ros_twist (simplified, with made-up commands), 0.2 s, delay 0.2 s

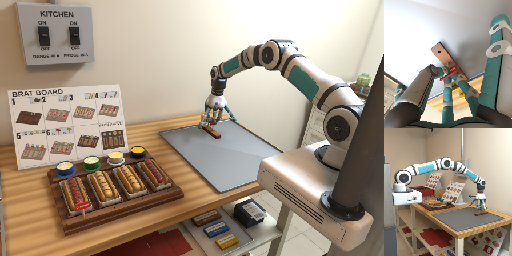R 762 -93 73, -1 -1 -100, 100 -1 -1, 0, tips 0 -7 146, 106 -34 135, 6 7 147, -6 7 148, -106 -34 135. Base. Camera -286 756 688, 74 -51 -44, -53 -84 9

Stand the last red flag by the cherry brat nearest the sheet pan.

twist: {linear: {x: -0.001, y: 0.002, z: 0.019}, angular: {x: 0.00, y: 0.00, z: 0.00}}
gripper: {position: 0.000}
thumb: {thumb_x: 0.000, thumb_y: 0.000, thumb_z: 0.000}
index: {index_x: -0.020, index_y: 0.006, index_z: 0.012}
middle: {middle_x: 0.000, middle_y: 0.000, middle_z: 0.000}
ring: {ring_x: 0.000, ring_y: 0.000, ring_z: 0.000}
little: {little_x: 0.005, little_y: 0.002, little_z: 0.003}
cmd_vel: {linear: {x: 0.000, y: 0.000}, angular: {z: 0.00}}
